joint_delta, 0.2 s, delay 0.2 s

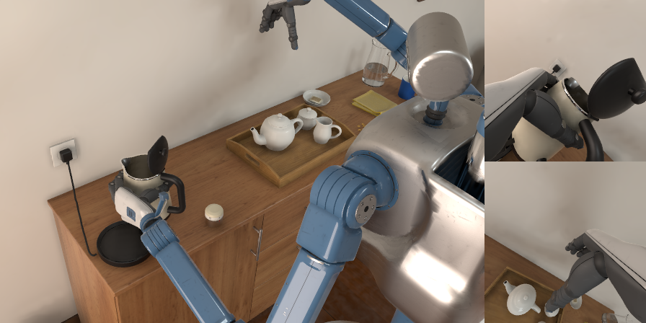R joints 82 41 -52 99 57 -98 44, 829 -225 1264, 0 -2 -100, 100 0 0, 136, tips 21 -16 175, 30 148 177, 6 149 178, -18 150 173, -40 147 146. L joints -12 27 17 117 59 -30 57, 708 419 991, 65 -74 -17, -76 -65 -1, 126, tips 21 12 176, 29 -133 178, 5 -136 178, -18 -138 173, -40 -138 151. Torso joints 416. Camera -334 979 2039, 57 -53 -64, -64 -77 7

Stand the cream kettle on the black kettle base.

R500500500502500499501500i500500500r500500500 L474530518492554516479488t500458506i501523501m501516499r501506500l500503501
